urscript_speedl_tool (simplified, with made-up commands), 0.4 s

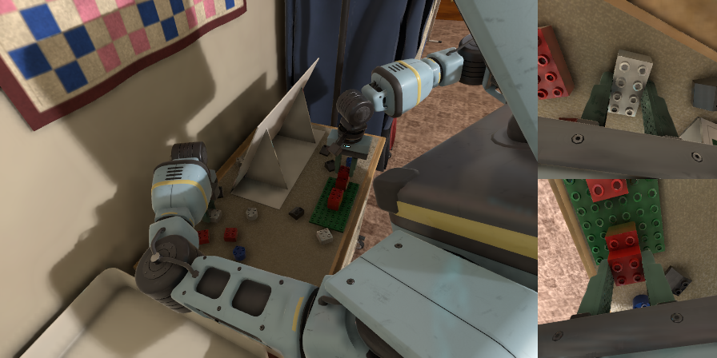R 184 594 643, -1 100 0, -91 -1 42, 30. L -215 637 540, 0 100 0, 23 0 97, 30. Base. Camera 668, -5 69 72, 100 7 0

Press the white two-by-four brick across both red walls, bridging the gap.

right: speedl(in_tool([0.000, 0.000, -0.015, 0.00, 0.00, 0.00]), a=5)
right: rq_move(254)
left: speedl(in_tool([0.002, 0.001, 0.003, 0.00, 0.00, 0.00]), a=5)
left: rq_move(255)
set_base([0.000, 0.000, 0.000])
